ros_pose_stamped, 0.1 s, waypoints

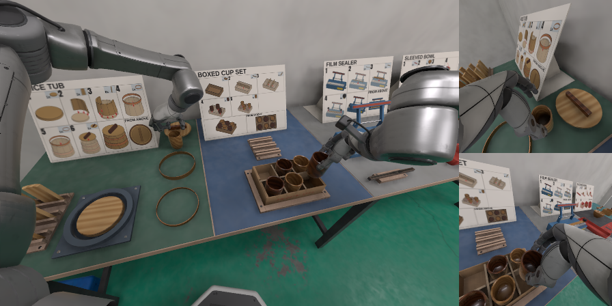R 503 -227 153, 17 31 -93, 87 -49 0, 48, tips 13 16 134, 26 81 136, 7 81 136, -11 47 60. L 668 308 110, 33 7 -94, 21 -98 0, 75, tips 11 -5 134, 26 -96 136, 7 -97 136, -11 -44 71. Base. Head 6 43. Camera 137 9 496, 72 8 -69, 11 -99 0
right_pose: {position: {x: 0.5034, y: -0.2275, z: 0.1527}, orientation: {x: -0.847, y: -0.499, z: -0.157, w: 0.092}}
right_gripper: {position: 0.0483}
right_thumb: {thumb_x: 0.0129, thumb_y: 0.0164, thumb_z: 0.1342}
right_index: {index_x: 0.0255, index_y: 0.0809, index_z: 0.1356}
right_middle: {middle_x: 0.0069, middle_y: 0.0809, middle_z: 0.1359}
right_ring: {ring_x: -0.0107, ring_y: 0.0469, ring_z: 0.0602}
left_pose: {position: {x: 0.6677, y: 0.3078, z: 0.1100}, orientation: {x: -0.980, y: -0.102, z: -0.171, w: 0.018}}
left_gripper: {position: 0.0751}
left_thumb: {thumb_x: 0.0112, thumb_y: -0.0054, thumb_z: 0.1340}
left_index: {index_x: 0.0257, index_y: -0.0964, index_z: 0.1356}
left_middle: {middle_x: 0.0067, middle_y: -0.0970, middle_z: 0.1356}
left_ring: {ring_x: -0.0106, ring_y: -0.0437, ring_z: 0.0711}
base: {forward: 0.0000, left: 0.0000, turn_left: 0.000}
head: {pan: 0.111, tilt: 0.759}

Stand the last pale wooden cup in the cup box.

right_pose: {position: {x: 0.5037, y: -0.2274, z: 0.1526}, orientation: {x: -0.845, y: -0.503, z: -0.157, w: 0.093}}
right_gripper: {position: 0.0343}
right_thumb: {thumb_x: 0.0129, thumb_y: 0.0313, thumb_z: 0.1322}
right_index: {index_x: 0.0246, index_y: 0.0739, index_z: 0.1346}
right_middle: {middle_x: 0.0067, middle_y: 0.0737, middle_z: 0.1334}
right_ring: {ring_x: -0.0106, ring_y: 0.0469, ring_z: 0.0602}
left_pose: {position: {x: 0.6678, y: 0.3073, z: 0.1082}, orientation: {x: -0.980, y: -0.099, z: -0.171, w: 0.017}}
left_gripper: {position: 0.0730}
left_thumb: {thumb_x: 0.0112, thumb_y: -0.0074, thumb_z: 0.1340}
left_middle: {middle_x: 0.0067, middle_y: -0.0950, middle_z: 0.1356}
left_ring: {ring_x: -0.0106, ring_y: -0.0439, ring_z: 0.0700}
